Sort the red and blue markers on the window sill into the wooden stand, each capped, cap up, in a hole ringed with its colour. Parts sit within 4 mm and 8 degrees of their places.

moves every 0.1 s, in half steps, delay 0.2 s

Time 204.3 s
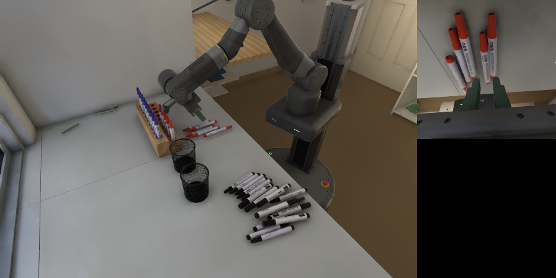C541 R490659471545587522455501589020e538552475

R540532519
R522526510
R508520504
R504512502
hold
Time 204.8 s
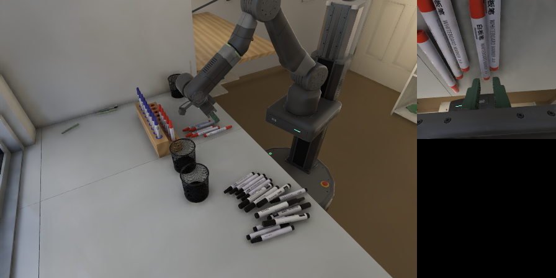C541 R502667477545587522455501589020e539551476

hold
R502498499500500500490
hold
hold
R501500502
hold
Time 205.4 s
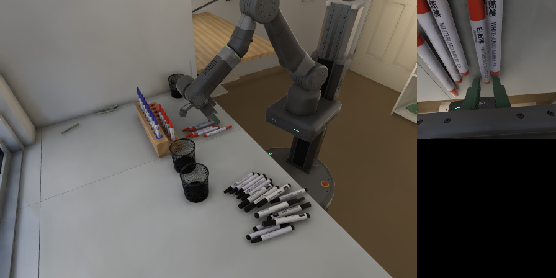C541 R502668476545587522455501589020e539551476

hold
R504500502
R518500509
R534500516
R550498525
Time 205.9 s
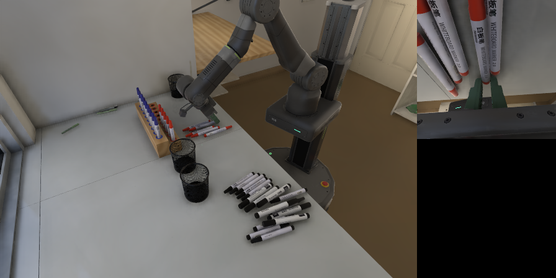C541 R503668477545587522455501589013e540550476

R559498529
R552498524
R540498519
R523498512
R514498507500500500507
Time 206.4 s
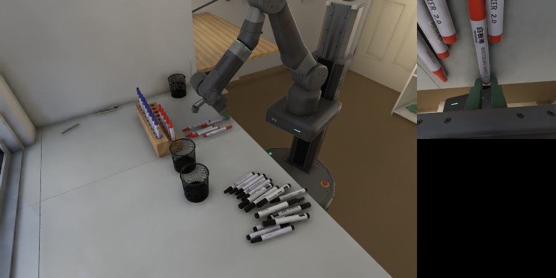C541 R516668484545587522455501589013e546544479

hold
hold
hold
R499498498
R481498490
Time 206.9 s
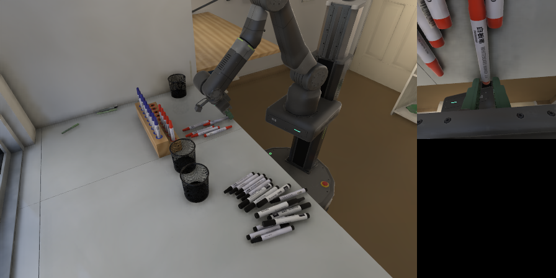C541 R517668484545587522455501589020e547544480

R459500480
R443500470
R439500468
R455500478
R477498488
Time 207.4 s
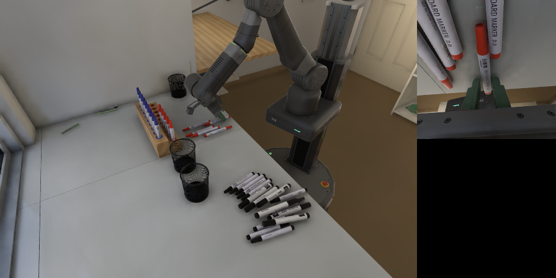C541 R505668478545586522455501589020e541549477

R492498496
hold
hold
R503498500501500502480
hold
R503498500500500500500
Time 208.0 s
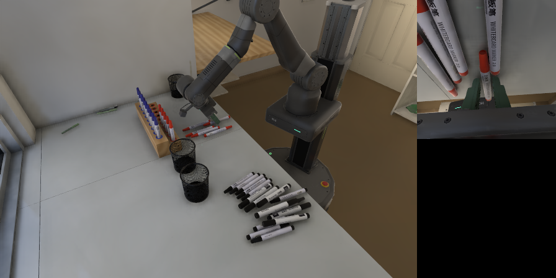C541 R502668477545587522455500589020e539551476

hold
hold
hold
hold
hold
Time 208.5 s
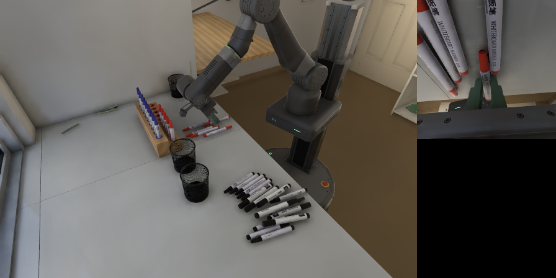C541 R502668477545587522455500589012e539551476

R502482499
R500464500500500503500
R494454500496500514500
R489452499494500524500
R480454498495498531500
R473460496494498534500
R469464495493498535500
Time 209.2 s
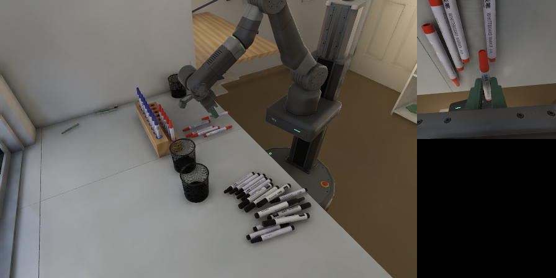C541 R499658477533592520455497589012e550542480

R468468496491498536500
R468470496491498536500
R468470496491500536500
R465472496492500533500
R463474497490498535500
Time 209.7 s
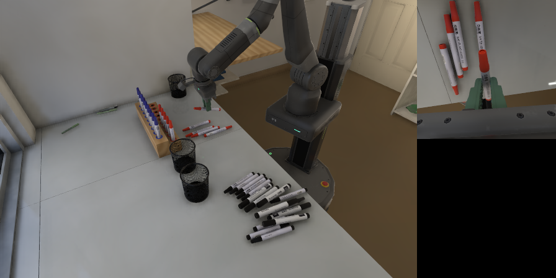C541 R490649475501599513456489589012e562534486

R461476497490498535500
R461476497489498533500
R459478495487498534500
R456478495486498536500
R454480495484496534500
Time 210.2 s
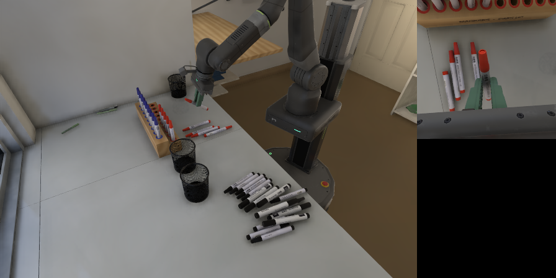C541 R479642474469595503460484590012e569530490

R452482496485496531500
R449482496482496531500
R446484496482496531500
R445486497481494530500
R444488495478494529500
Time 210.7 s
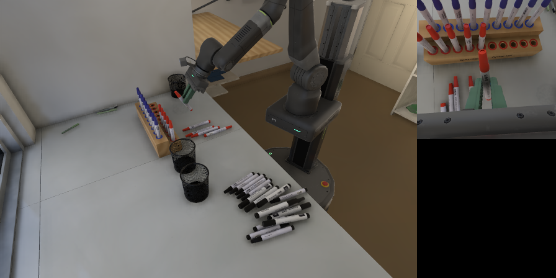C541 R465637473441580487461486591012e567530492

R439492496476494528500
R439496496477492525500
R444502495478490521500
R454506495481492518500
R466512494486496512500
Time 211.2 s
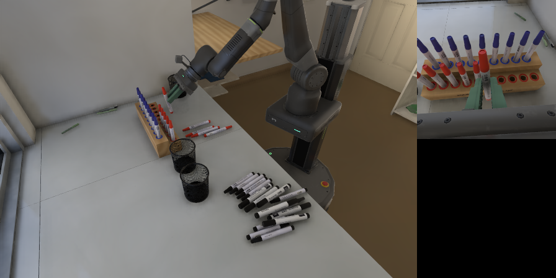C541 R448636471425559469458495591012e554536493

R478516495494498505500
R490512498498498501500
R500506500
R503502500
hold
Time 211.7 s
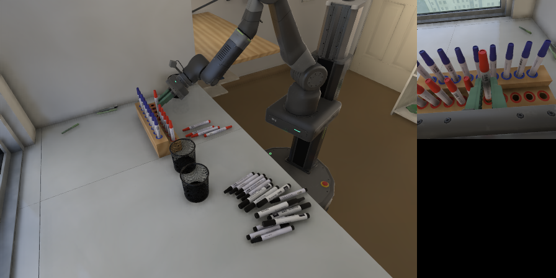C541 R441639470423550461455500589012e546541493

hold
hold
R503500500
hold
R504502502
R506506500
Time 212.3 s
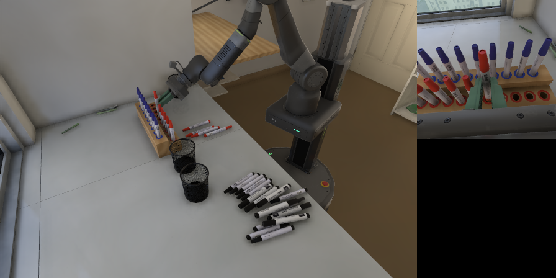C541 R441640470423550461455500589012e546541493

R503510500
R502510499
R503508500
R503508500
R503510500
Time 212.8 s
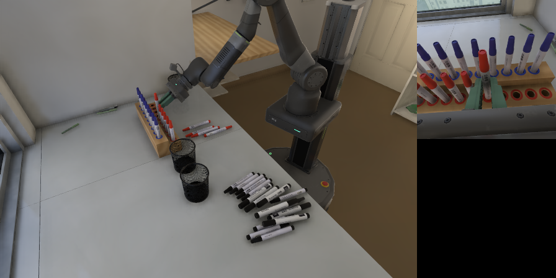C541 R441643470423550461455499589012e544542493

R503510500
R503508500
R503508500
R502508499
R502508499
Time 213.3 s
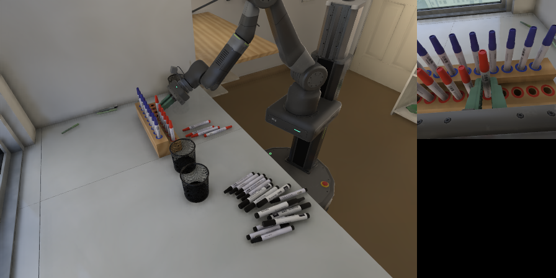C541 R441646470423550461455499589012e542544492

R503508500
R503510500
R503510500
R503510500
R503508500
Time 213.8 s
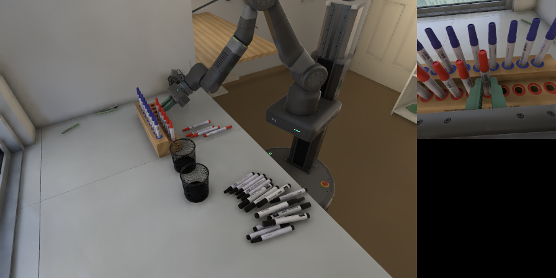C541 R441649470423550461455499589012e540545491

R503508500
R503506500
hold
hold
R503496500498500501510
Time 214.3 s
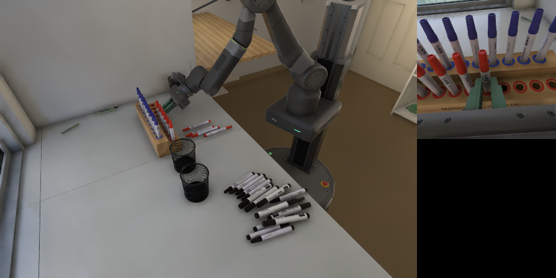C541 R441651470423550461455499589012e539547491

R503496500498500501508
R503498500
hold
hold
hold
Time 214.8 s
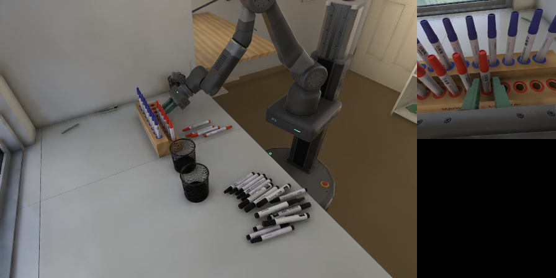C541 R441651470423550461455500589020e539547491

R504496502
R515486506
R526474509502500499500
R532472510509502492500
R534480506517506486500
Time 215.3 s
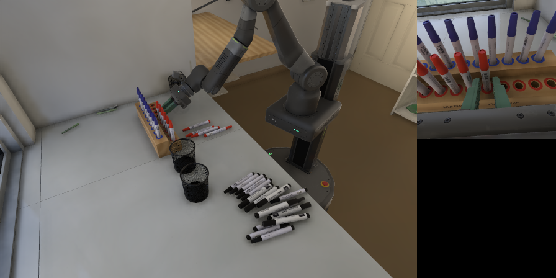C541 R444649471423550461455500589020e542544492

R534488500521506482500
R534494497523506478508
R530498495523506475500
R529500494522506473500
R527500495521506472500
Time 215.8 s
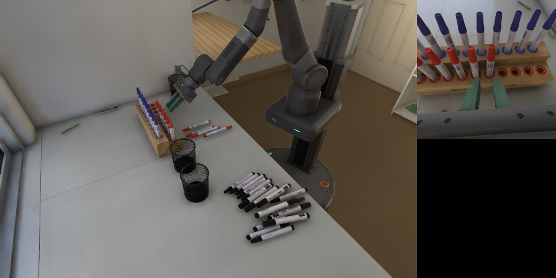C541 R453646471434572479459489591028e554537490

R527502495521506472500
R527504495519504470500
R527504495517504470500
R529504494515504469500
R527504495516504466500
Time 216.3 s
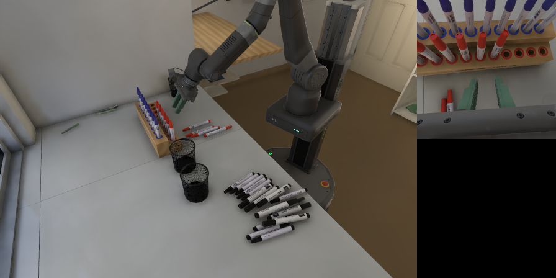C541 R460647470456590496459484590028e556536486

R525506495514504464500
R525506495513502466500
R525506495511502464500
R526508496511504464500
R523510496509502464500
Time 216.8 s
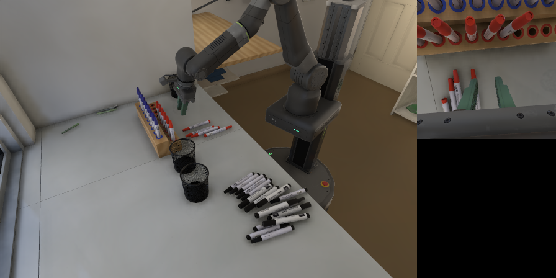C541 R466649468485599508457487589028e550541481

R523508496509500464500
R521510498509500464500
R521512498507502465500
R519512497504500468500
R516510497504500473500
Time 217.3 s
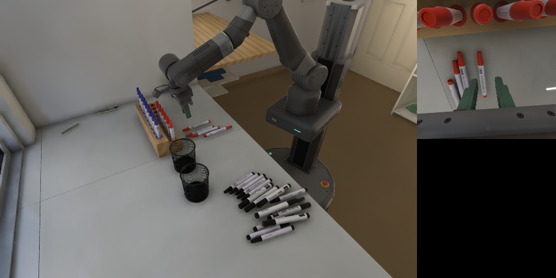C541 R472652467522596516455495589028e539550477

R514512498504500481500
R513512500504500486500
R507508499502500493500
R504506502500500497500
hold
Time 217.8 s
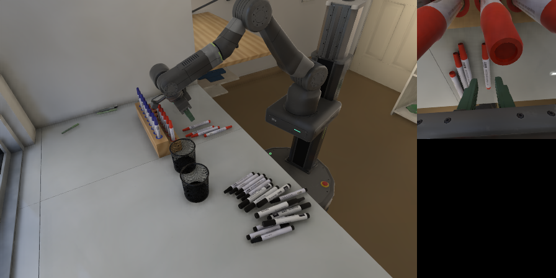C541 R474655467536591519454499589028e533557474

R503500500
hold
hold
R511514507
R520532512
R524540513
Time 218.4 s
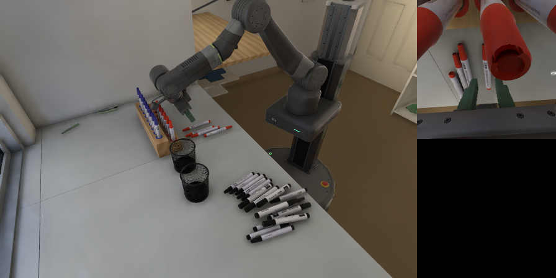C541 R475657467536591519454500589028e533557474

R523540512500502500500
R516532507
R510524505
R505516503
R503508500
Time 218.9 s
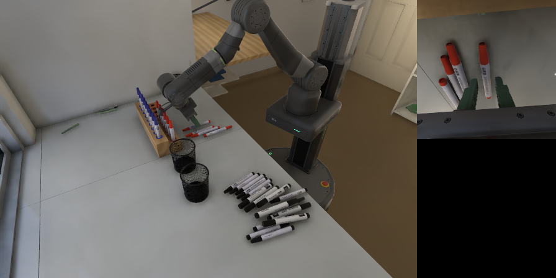C541 R480667470536591518455500589028e531558474

hold
hold
R503498500500500500472
hold
hold
hold
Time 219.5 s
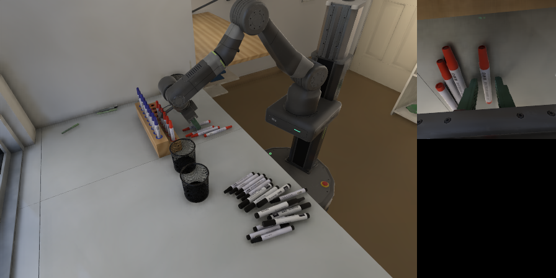C541 R480669470536591518455500589028e531559474

hold
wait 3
R503480500
R501462502498500504500
R497452503496500514500
R490450503492500522500
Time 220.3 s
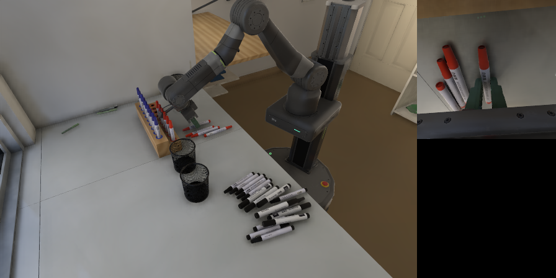C541 R480666470536591518455500589012e533557475

R483452504490502529500
R478458505490502532500
R477464504490502535500
R475468505490502535500
R475468505489502533500
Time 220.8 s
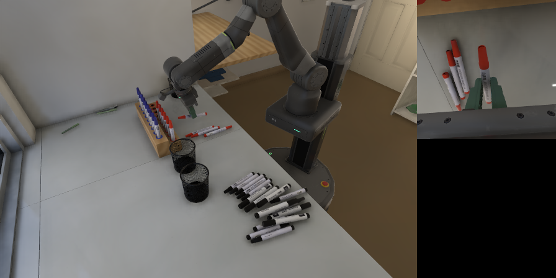C541 R475654471513599511456496590012e545544481

R475470505489502533500
R474472506490502535500
R474474506489502536500
R473476505487502534500
R471476506489502533500
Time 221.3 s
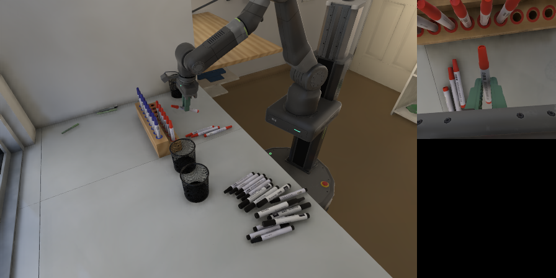C541 R467645472477597499461492592012e556536487

R471478506487502532500
R471480506486500533500
R470480507487500534500
R468482509486500533500
R467482507483500533500
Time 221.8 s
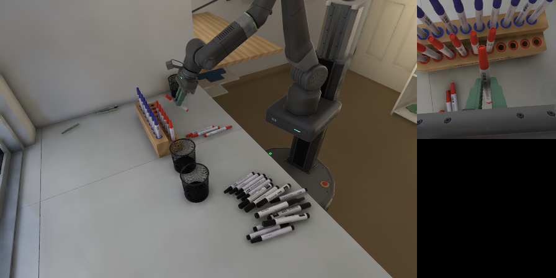C541 R458640474448585488465491593012e561533491

R467484507483500533500
R465488506486500533500
R462490508485500531500
R461494507483498530500
R463496505483498530500
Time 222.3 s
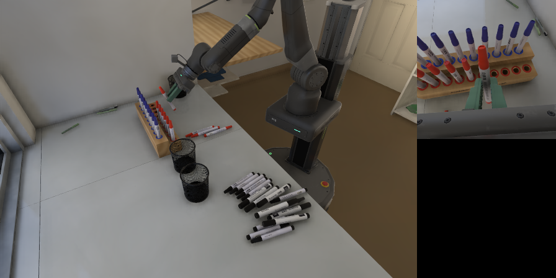C541 R448637476426563477467495594012e557535493

R467500504484498527500
R469504503487498522500
R476512502492498515500
R483516499495498507500
R493512498
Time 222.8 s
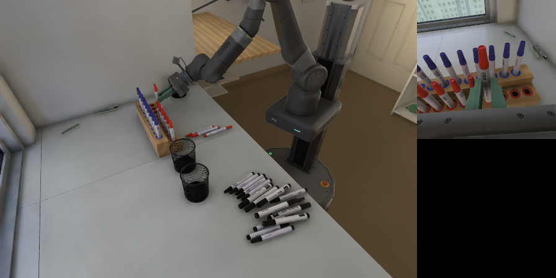C541 R438638477415542468465500594012e545541493

R502506499
R504502499
R503500500
hold
R503498500
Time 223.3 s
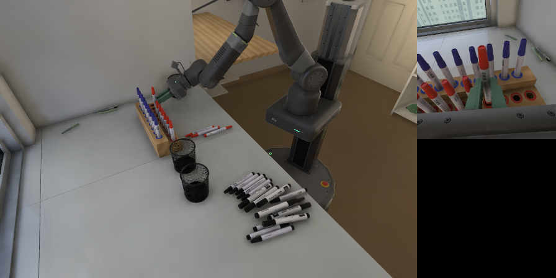C541 R437640477415541468465500594012e543543493

hold
R503502500
R503508500
R503510500
R503508500
R503508500
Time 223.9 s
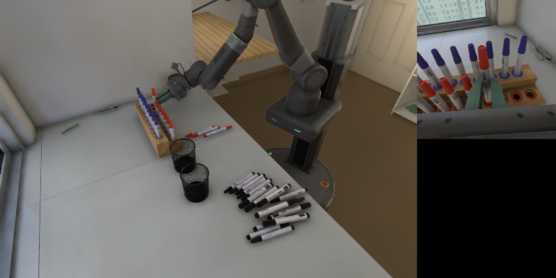C541 R437642477415541468465501594012e542544492

R503510500
R503510500
R503508500
R503508500
R502508499
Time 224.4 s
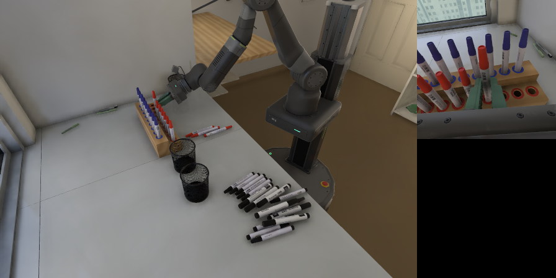C541 R437645477415541468465500594012e540546492

R502508499
R504508499
R504510499
R503510500
R503508500
